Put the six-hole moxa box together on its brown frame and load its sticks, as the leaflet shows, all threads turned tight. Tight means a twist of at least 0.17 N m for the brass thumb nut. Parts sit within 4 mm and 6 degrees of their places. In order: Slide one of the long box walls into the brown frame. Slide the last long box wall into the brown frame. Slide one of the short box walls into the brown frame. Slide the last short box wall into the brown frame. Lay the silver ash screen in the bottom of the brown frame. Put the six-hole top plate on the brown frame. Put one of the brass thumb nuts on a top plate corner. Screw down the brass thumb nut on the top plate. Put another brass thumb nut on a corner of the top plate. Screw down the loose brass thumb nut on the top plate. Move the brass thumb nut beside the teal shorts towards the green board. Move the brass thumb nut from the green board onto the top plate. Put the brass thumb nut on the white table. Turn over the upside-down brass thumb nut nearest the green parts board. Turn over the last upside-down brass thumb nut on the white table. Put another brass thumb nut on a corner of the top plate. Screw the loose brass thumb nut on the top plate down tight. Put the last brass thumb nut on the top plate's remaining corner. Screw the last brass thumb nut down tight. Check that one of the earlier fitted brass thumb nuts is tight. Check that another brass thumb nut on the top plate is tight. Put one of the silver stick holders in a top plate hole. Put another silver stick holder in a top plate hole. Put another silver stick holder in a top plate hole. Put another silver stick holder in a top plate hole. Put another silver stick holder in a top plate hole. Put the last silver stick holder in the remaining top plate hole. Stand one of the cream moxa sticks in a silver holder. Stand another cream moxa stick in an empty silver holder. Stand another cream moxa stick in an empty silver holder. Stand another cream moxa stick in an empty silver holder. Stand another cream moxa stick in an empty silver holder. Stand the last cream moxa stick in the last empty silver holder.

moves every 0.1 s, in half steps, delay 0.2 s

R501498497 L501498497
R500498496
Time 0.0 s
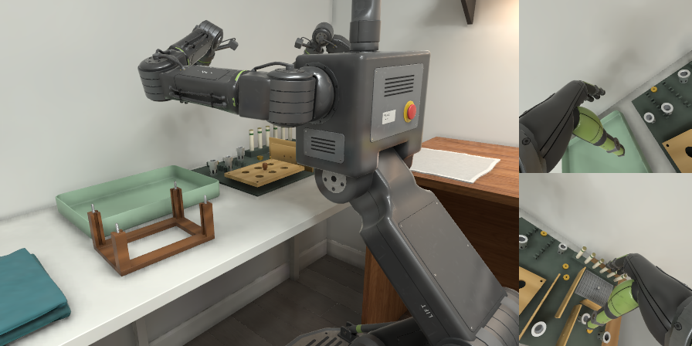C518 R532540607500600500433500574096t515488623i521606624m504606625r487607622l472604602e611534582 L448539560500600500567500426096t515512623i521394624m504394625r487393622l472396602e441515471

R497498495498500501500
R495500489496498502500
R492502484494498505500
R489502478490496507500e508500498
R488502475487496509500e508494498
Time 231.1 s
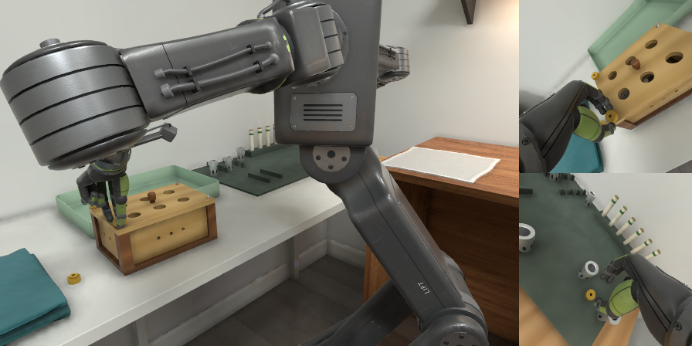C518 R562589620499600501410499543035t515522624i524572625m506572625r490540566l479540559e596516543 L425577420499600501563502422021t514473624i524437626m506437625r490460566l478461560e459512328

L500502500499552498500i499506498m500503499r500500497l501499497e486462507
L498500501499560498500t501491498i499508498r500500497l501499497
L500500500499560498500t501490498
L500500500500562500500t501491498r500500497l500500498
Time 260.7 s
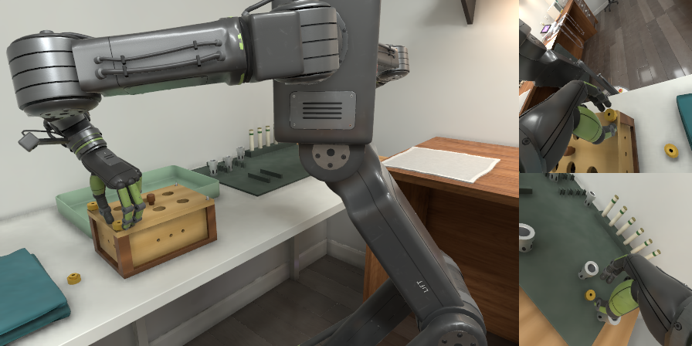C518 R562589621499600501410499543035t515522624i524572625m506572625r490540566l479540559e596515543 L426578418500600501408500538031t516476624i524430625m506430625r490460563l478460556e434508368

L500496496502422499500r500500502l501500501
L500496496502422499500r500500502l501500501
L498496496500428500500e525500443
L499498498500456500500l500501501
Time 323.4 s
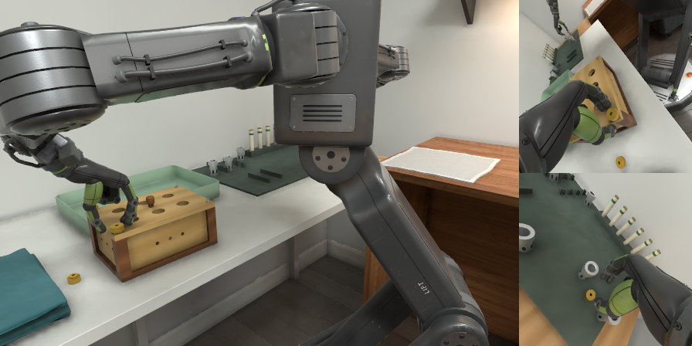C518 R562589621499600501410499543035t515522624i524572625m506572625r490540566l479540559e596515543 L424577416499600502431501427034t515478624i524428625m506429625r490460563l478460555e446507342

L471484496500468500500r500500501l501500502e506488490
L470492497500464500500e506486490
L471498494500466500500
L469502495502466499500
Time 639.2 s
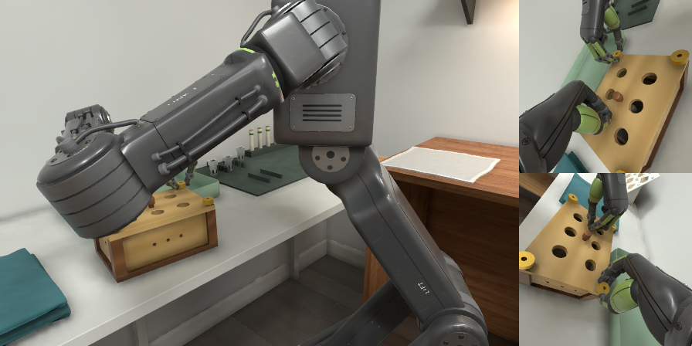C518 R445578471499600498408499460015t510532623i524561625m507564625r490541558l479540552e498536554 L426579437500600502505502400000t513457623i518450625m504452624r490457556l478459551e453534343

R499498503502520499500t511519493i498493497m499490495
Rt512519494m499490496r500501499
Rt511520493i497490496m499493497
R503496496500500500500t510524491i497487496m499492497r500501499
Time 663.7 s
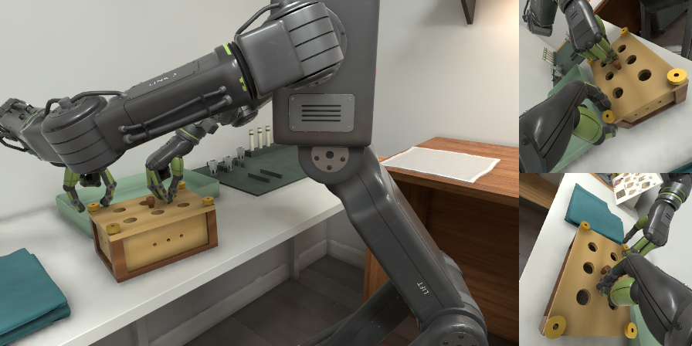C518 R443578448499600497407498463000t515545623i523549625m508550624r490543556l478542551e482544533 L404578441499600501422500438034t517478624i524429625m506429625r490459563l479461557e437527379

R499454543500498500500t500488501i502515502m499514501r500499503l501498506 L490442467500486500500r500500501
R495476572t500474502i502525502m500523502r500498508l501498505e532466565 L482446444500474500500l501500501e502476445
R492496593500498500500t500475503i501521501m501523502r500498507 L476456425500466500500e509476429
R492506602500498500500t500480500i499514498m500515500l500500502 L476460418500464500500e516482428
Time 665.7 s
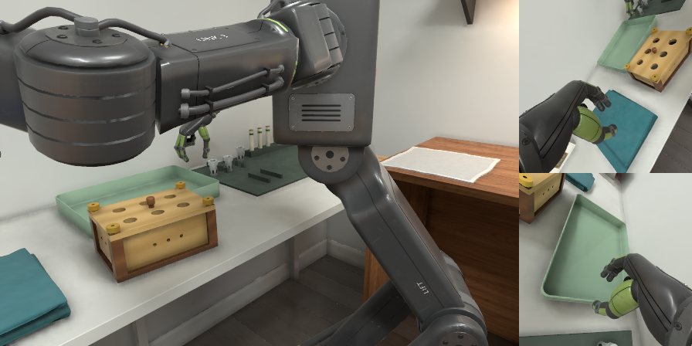C518 R443580542499600499409499458046t515516625i524577625m507577625r490540566l479539559e536513572 L397536376498600501528501404034t515478625i524429625m506429625r490460566l479461559e467508321

R531520590 L535466449502462499500
R527518574501498502500 L538466450500462500500
R523514551 L541468453500464500500
R513508527 L544468454500464500500
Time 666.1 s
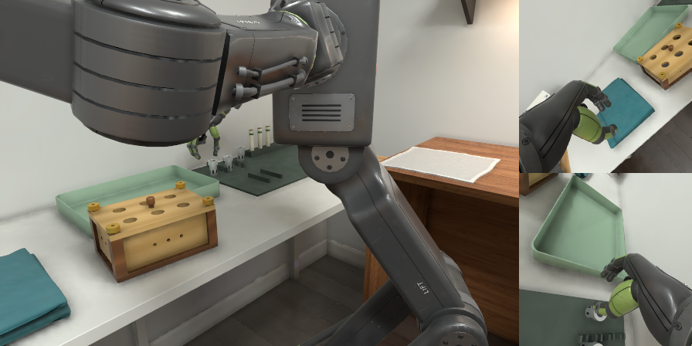C518 R449584563499600499410499457046t515516625i524577625m507577625r490540566l479539559e541511572 L403529364498600501555502416034t515478625i524429625m506429625r490460566l479461559e481503313

L549468454500462500500
L552466457500462500500
L555466457500462500500
L558468460500464500500
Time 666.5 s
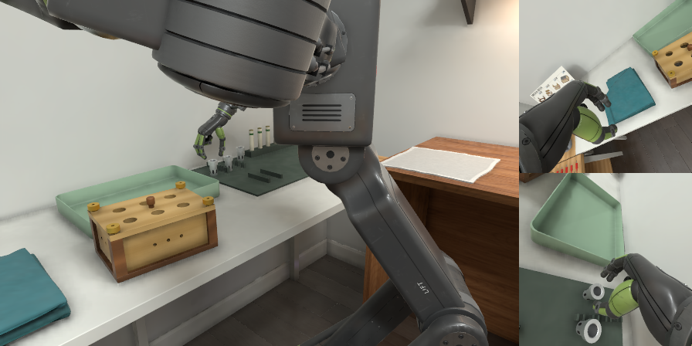C518 R452587570498600500410498456046t515516625i524577625m507577625r490540566l479539559e542511572 L413522354498600501576502435034t515478625i524429625m506429625r490460566l479461559e497496309

L562470463500464500500e579480501
L566470466500464500500e579486506
L570468466501462497500
L571468467501462497500
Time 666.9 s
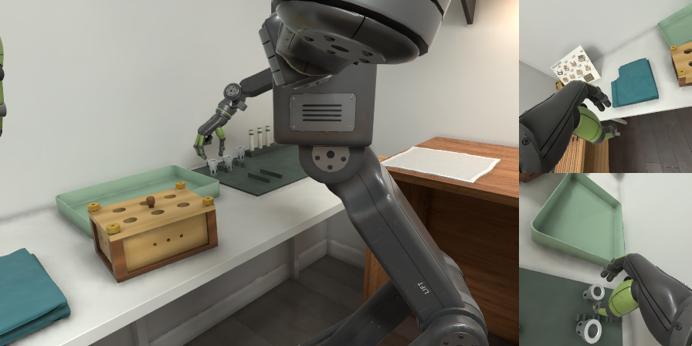C518 R452586570498600500410498456046t515516625i524577625m507577625r490540566l479539559e541511572 L427515344497600500593502462034t515478625i524429625m506429625r490460566l479461559e519490308

L574470468500462500500
L577472471500464500500
L579472475499464498500
L568480480499470498500e562500527
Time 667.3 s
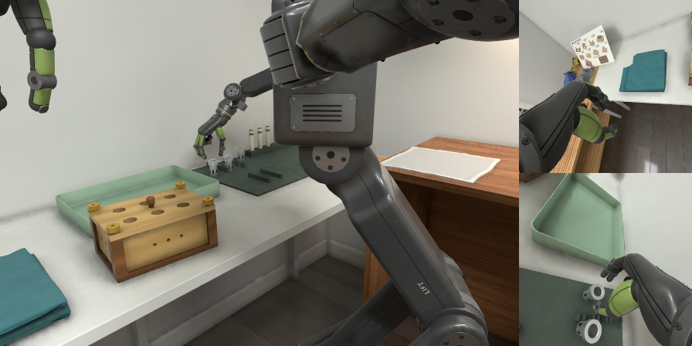C518 R452586570498600500410498456046t515516625i524577625m507577625r490540566l479539559e542511572 L441509338498600500599502487034t515478625i524429625m506429625r490460566l479461559e533488311

L549488487500480500500e539516516
L525494492502488499500e519514506
L505498496
hold
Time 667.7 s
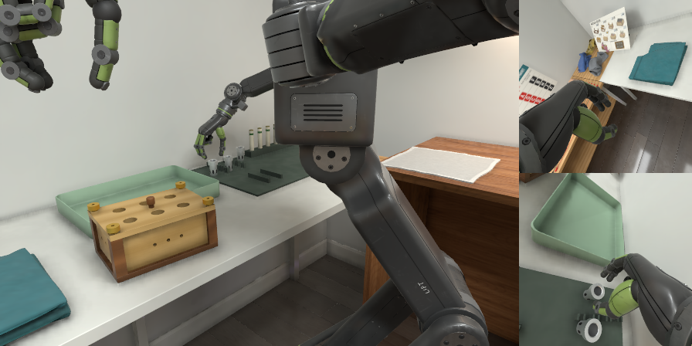C518 R452586570498600500410498456046t515516625i524577625m507577625r490540566l479539559e542511572 L456505334497600499600503510034t515478625i524429625m506429625r490460566l479461559e548488317

hold
hold
hold
hold
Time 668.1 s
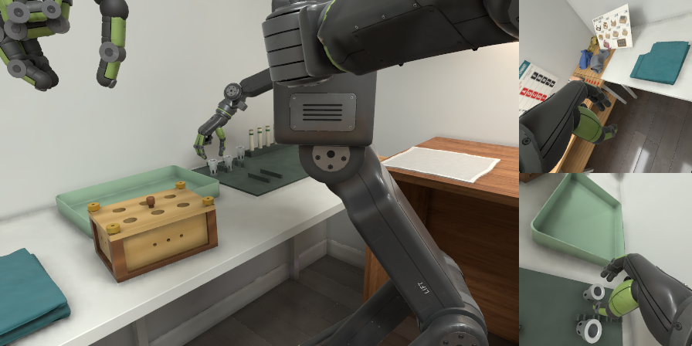C518 R452586570498600500410498456046t515516625i524577625m507577625r490540566l479539559e541511572 L457504333498600500599502512034t515478625i524429625m506429625r490460566l479461559e548489317

R497498499 L497500499
hold
L497500499
R498500501
hold
R500504500
R500514500
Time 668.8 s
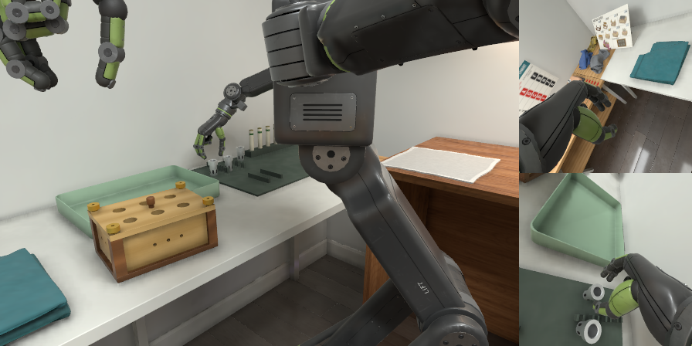C518 R452586570498600500410498456046t515516625i524577625m507577625r490540566l479539559e541511572 L457505333498600500599502511034t515478625i524429625m506429625r490460566l479461559e548489317

R498522501499498498500
R498528501
R500522500500500500500
R500510500
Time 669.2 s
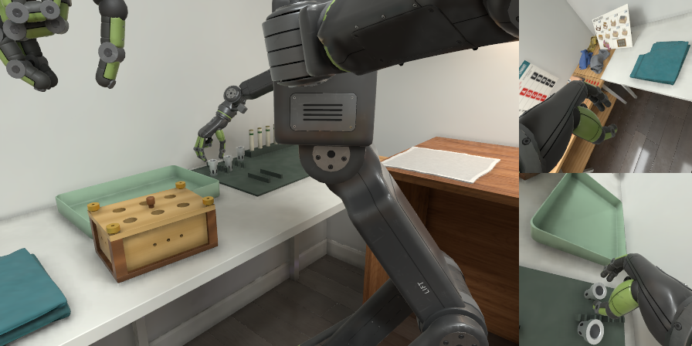C518 R452589570499600500410499456046t515516625i524577625m507577625r490540566l479539559e540512572 L457505333498600500599502511034t515478625i524429625m506429625r490460566l479461559e548489317

hold
hold
Rt500506499i500495500m500495500
hold
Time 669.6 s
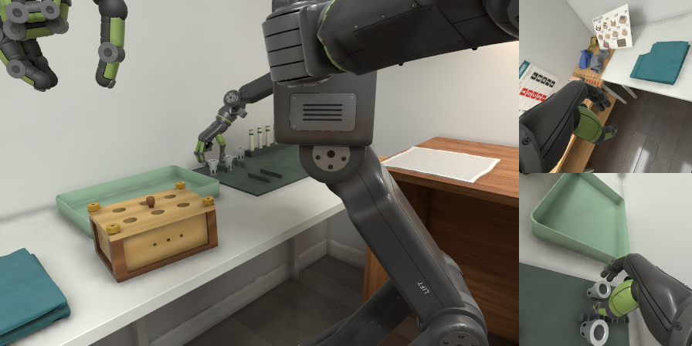C518 R452592570499600500410499456046t515516625i524577625m507577625r490540566l479539559e539514572 L457505333498600500599502511034t515478625i524429625m506429625r490460566l479461559e548489317

Rt500505500i500495500m500495500
Rt500503500i500496500m500495500
Rt500503500i500496500m500495500
Rt500504500i500496500m500495500
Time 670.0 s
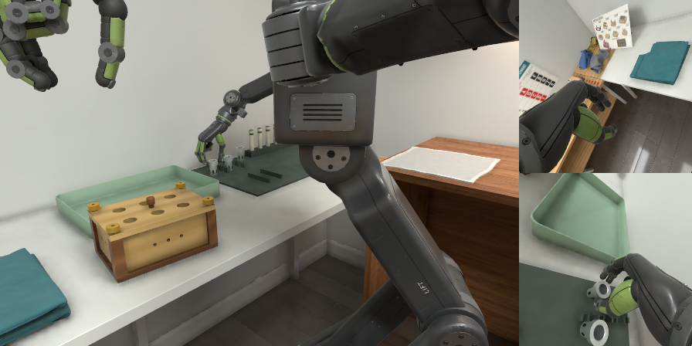C518 R452592570499600500410499456035t515522624i524572625m507572625r490540566l479539559e539514572 L457505333498600500599502511034t515478625i524429625m506429625r490460566l479461559e548489317

Ri500496500m500495500
Rt499499500i500496500m500501500
Rt500501500i499500500m500499500
Rt500507499i499499500m500497499r500500499
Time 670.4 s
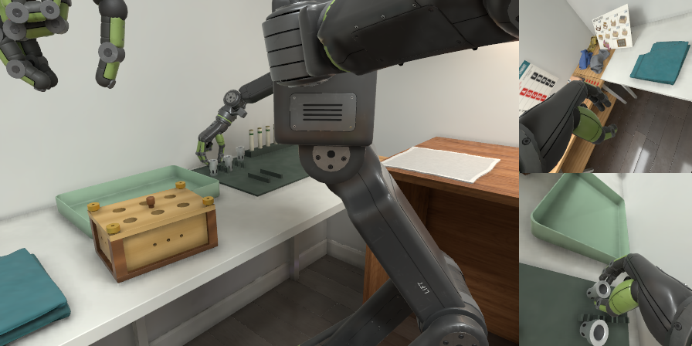C518 R452592570499600500410499456029t515523625i524568625m507567626r490540566l479539559e539513572 L457505333498600500599502511034t515478625i524429625m506429625r490460566l479461559e548489317

Rt501512497i499497499m499494498r500500497l500500497
Rt501510498
Rt500510498i500495499r500500497
Rr500500497l501501498
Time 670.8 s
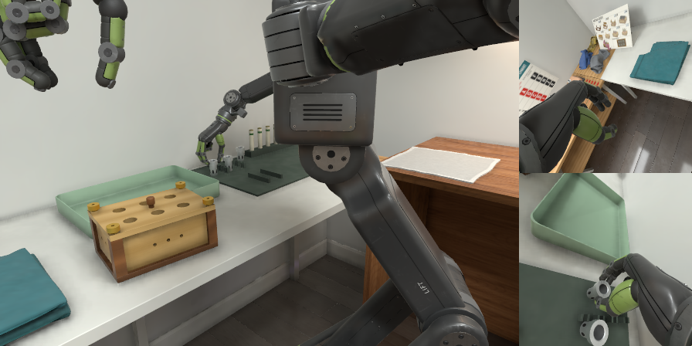C518 R452592570499600500410499456028t516525624i523568625m506567625r490540564l479539558e539513572 L457505333498600500599502511034t515478625i524429625m506429625r490460566l479461559e548489317

Rr500500497l501501498
Rr500500497l501501498
Rr500500497l500500498
R500488500
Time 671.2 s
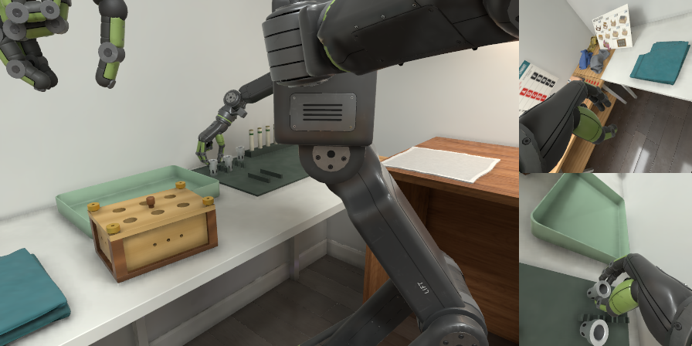C518 R452592570499600500410499456027t515525624i524567625m506567625r490540561l479540555e539513572 L457505333498600500599502511034t515478625i524429625m506429625r490460566l479461559e548489317

R499468498r500501497l500500498
R494454483
R486454453500498500500
R478458428500494500500r499501499l500501499
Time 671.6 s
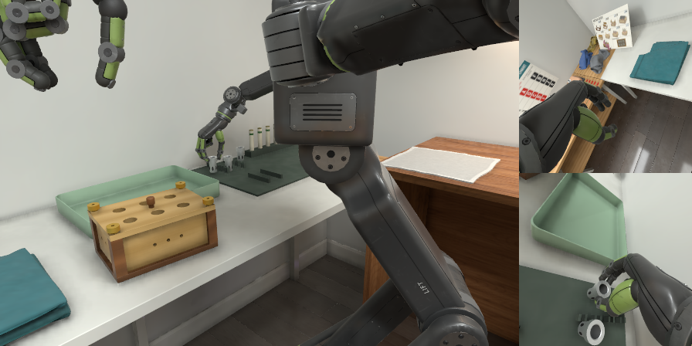C518 R452588570499600500410499456027t515525624i524567625m506567625r490541558l479540553e540512572 L457505333498600500599502511034t515478625i524429625m506429625r490460566l479461559e548489317

R476464414500494500500
R472468407500494500500
R471472405500494500500r500501499e471506501
R473476404500494500500e464506500
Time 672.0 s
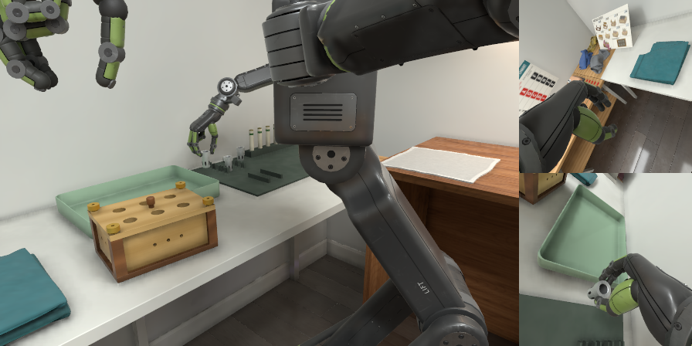C518 R447579554498600500412498452027t515525624i524567625m506567625r490542557l478541551e540511572 L457505333498600500599502511034t515478625i524429625m506429625r490460566l479461559e548489317

R473476404500494500500
R474478406497494499500
R471478405498492501500
R471480405500492500500
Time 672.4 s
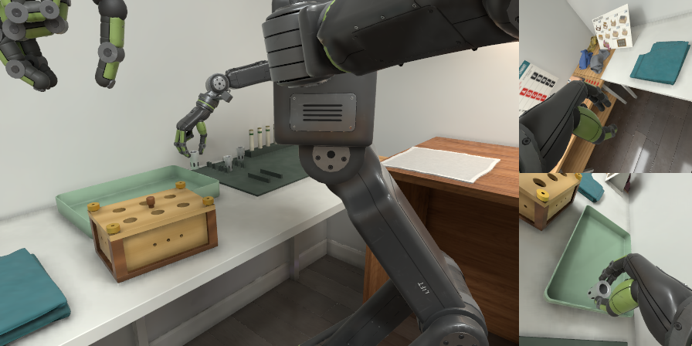C518 R441574532498600499415498448027t515525624i524567625m506567625r490542556l478541551e533513572 L457505333498600500599502511034t515478625i524429625m506429625r490460566l479461559e548489317

R473480404500494500500
R474482406500494500500
R473484404500494500500
R473484404498494501500
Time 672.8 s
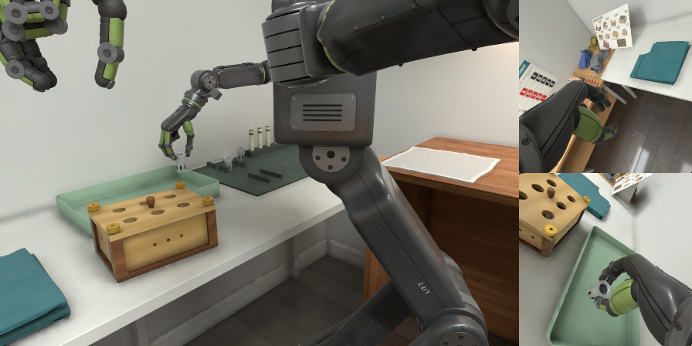C518 R436570511499600499418498443027t515525624i524567625m506567625r490542556l478541551e520518569 L457505333498600500599502511034t515478625i524429625m506429625r490460566l479461559e548489317

R474484406498494501500e424516464
R473484404500494500500e419510457
R473486404500494500500
R473486404500494500500
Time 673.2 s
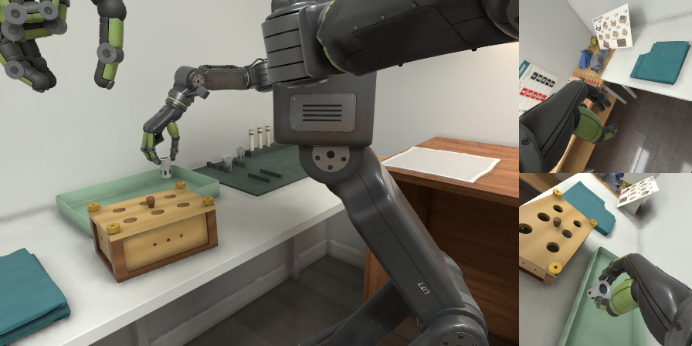C518 R430567489499600498420498439027t515525624i524567625m506567625r490542556l478541551e503523562 L457505333498600500599502511034t515478625i524429625m506429625r490460566l479461559e548489317

R474488406501494502500
R475490403499492503500
R476492405498492501500
R474492406498494501500
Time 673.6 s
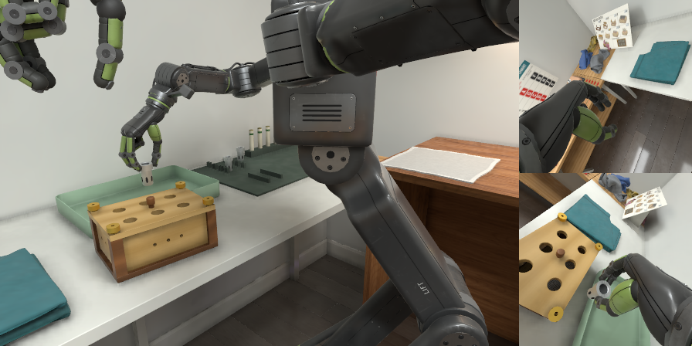C518 R424564468499600499424499435027t515525624i524567625m506567625r490542556l478541551e486526550 L456505333498600500599502511034t515478625i524429625m506429625r490460566l479461559e548489317

R475496408500494500500e442496424
R478504419500494500500
R485512438t500511497i499494498m501494498r500501500
R492512466499498503500t500512497i499493498m501493498
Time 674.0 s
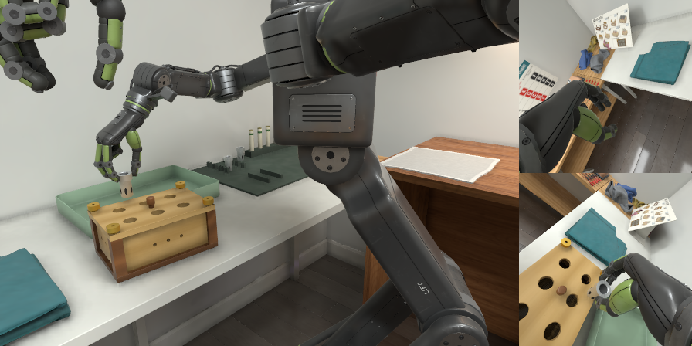C518 R418564446500600498427499432027t515525624i524567625m506567625r490542556l478541551e472526534 L456505333498600500599502511034t515478625i524429625m506429625r490460566l479461559e548489317

R498506487t500513497m500493498
Rt501513497
R502498504
hold
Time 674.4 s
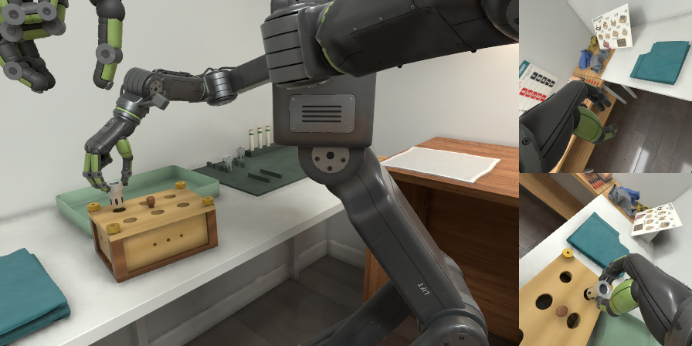C518 R417566439499600498428498431027t515525624i524566625m507567625r490543556l478541551e468527526 L456505333498600500599502511034t515478625i524429625m506429625r490460566l479461559e548489317

hold
hold
R502496504
hold
hold
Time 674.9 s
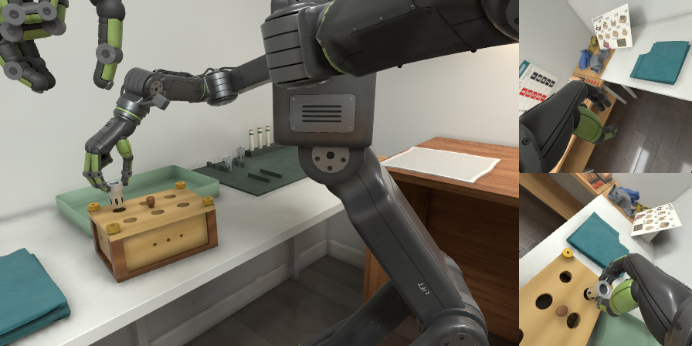C518 R417566440499600498428498431027t515525624i524566625m506567625r490543556l478541551e468528526 L456505333498600500599502511034t515478625i524429625m506429625r490460566l479461559e548489317

hold
R504502500501500502500
R506506499502500504500
R504508500
R503510501
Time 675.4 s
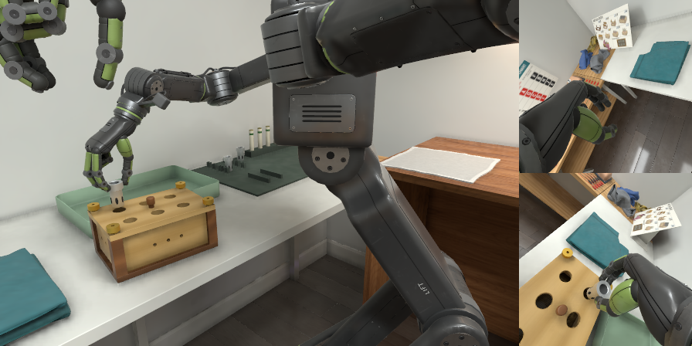C518 R417566440498600499428498431027t515525624i524566625m506567625r490543556l478541551e469528526 L456505333498600500599502511034t515478625i524429625m506429625r490460566l479461559e548489317

R501512502
R501514502
R501508502
hold
